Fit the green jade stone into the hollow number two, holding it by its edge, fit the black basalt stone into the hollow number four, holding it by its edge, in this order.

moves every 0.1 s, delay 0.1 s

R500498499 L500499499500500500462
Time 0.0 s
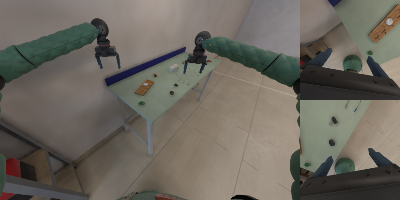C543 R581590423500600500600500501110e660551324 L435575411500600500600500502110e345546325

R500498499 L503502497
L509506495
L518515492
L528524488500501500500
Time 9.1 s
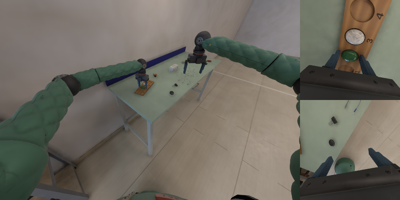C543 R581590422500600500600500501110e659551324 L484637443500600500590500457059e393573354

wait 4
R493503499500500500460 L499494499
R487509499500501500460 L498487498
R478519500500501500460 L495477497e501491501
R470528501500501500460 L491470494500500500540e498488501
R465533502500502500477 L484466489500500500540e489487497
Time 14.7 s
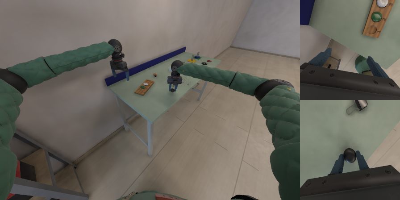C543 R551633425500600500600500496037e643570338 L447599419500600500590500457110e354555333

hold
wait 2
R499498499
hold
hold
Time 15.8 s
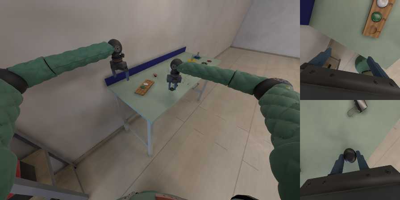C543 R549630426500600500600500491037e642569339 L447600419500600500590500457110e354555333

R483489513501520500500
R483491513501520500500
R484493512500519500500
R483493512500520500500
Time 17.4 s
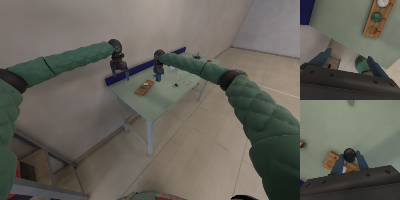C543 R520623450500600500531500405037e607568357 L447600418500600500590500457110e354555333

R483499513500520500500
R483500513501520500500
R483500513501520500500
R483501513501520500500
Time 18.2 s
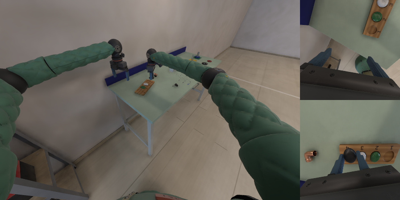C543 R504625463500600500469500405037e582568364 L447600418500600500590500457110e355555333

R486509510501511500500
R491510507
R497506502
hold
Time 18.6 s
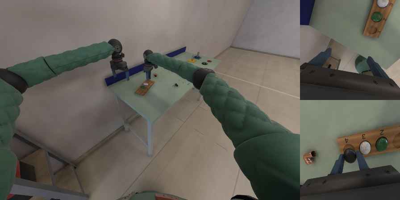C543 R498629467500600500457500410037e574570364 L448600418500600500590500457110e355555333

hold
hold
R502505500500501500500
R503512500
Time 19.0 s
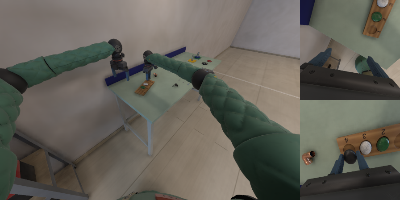C543 R498630467500600500457500410037e574570364 L448599418500600500590500457110e355555333

R503514499
R502510499
R501506499
R501504498
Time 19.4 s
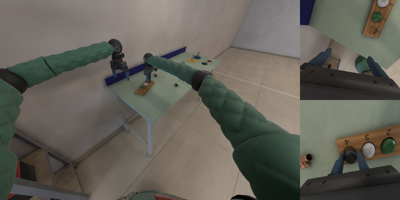C543 R499636468500600500456500410037e573573364 L448600418500600500590500457110e355555333

R501502498
hold
hold
hold
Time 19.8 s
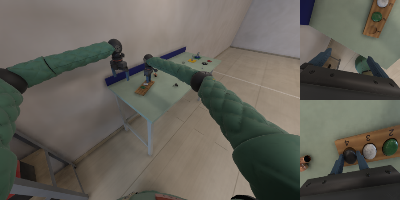C543 R499637468500600500456500410037e573573364 L448600418500600500590500457110e355555333

R501498498500500500510
hold
R501498499
hold
R501495499
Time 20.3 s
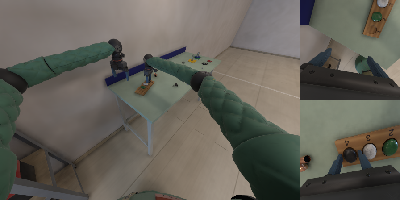C543 R499637468500600500456500410047e573573364 L448600418500600500590500457110e355555333

R501490498
R502480497
R505469496
R513461493500500500540
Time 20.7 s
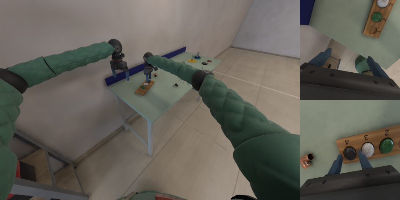C543 R499632467500600500456500410047e574571364 L448600418500600500590500457110e355555332

R522458487500500500540
R529461483500500501540
R533465482500500501540
R530474484499500500531
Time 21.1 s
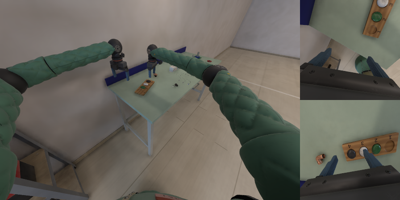C543 R509615462500600501456501410087e587564363 L448599418500600500590500457110e355555333

R520483488
R510491492
R505496496500500500500 L500499499
R502498498
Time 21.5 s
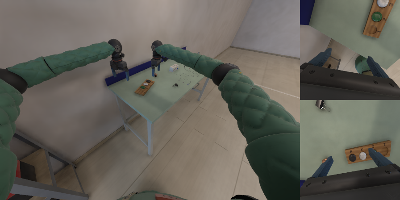C543 R516609458500600500456500410110e598561361 L447600418500600500590500457110e354555333

hold
hold
L502498499
hold
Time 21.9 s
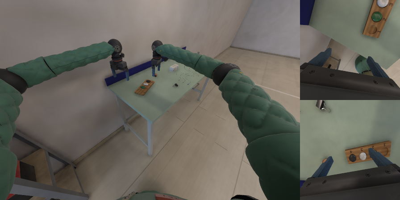C543 R516609458500600500456500410110e598561361 L447600418500600500590500457110e354555332

R501499499
hold
hold
hold
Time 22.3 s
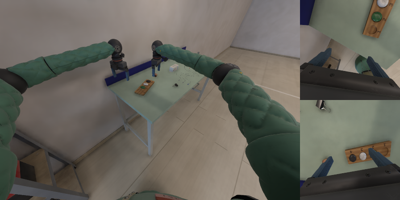C543 R516609458500600500456500410110e598561361 L447600418500600500590500457110e354555333

hold
L501498499
hold
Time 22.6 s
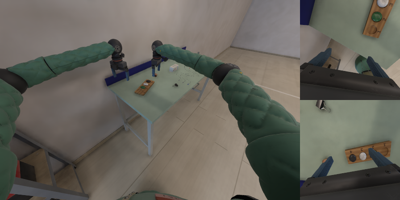C543 R516609458500600500456500410110e598561361 L447600418500600500590500457110e354555333

hold
hold
hold
hold
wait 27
done
